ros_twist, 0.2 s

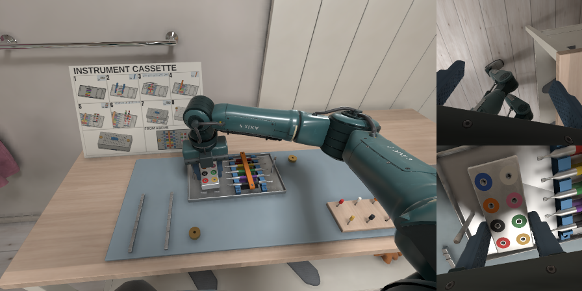R 485 -143 869, 2 -8 -100, -25 -96 7, 50. L 287 423 982, 0 1 -100, 79 -62 0, 110. Base. Camera 109 -30 1310, 71 -27 -65, -35 -94 0

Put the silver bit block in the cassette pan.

right_twist: {linear: {x: -0.002, y: 0.002, z: -0.024}, angular: {x: 0.00, y: 0.00, z: 0.00}}
right_gripper: {position: 0.040}
left_twist: {linear: {x: 0.000, y: 0.000, z: 0.000}, angular: {x: 0.00, y: 0.00, z: 0.00}}
left_gripper: {position: 0.110}
cmd_vel: {linear: {x: 0.000, y: 0.000}, angular: {z: 0.00}}
